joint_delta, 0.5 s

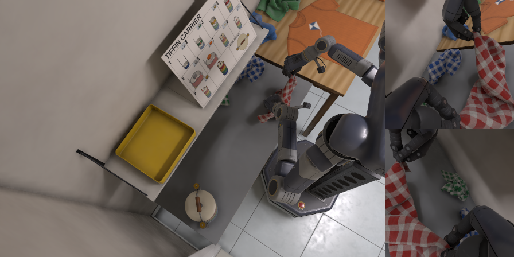R joints -12 -16 26 101 38 -66 -60, 357 -207 175, 0 0 -100, 78 62 0, 0, tips 13 39 125, 21 47 125, 8 50 126, -10 43 56, -22 42 51. L joints 65 28 -127 101 6 -49 28, 333 -7 181, 0 0 -100, -74 68 0, 0, tips 15 -39 125, 22 -46 124, 8 -49 127, -11 -42 56, -22 -42 51. Torso joints 842. Base. Camera 207 579 1484, 29 -21 -93, -82 -55 -13

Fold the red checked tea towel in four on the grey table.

R477457385652328524830500t504525489i498489496m497489494r499499500l500500500 L618570468640488394599500t502474489i498510496m497513492r500500500l501501501
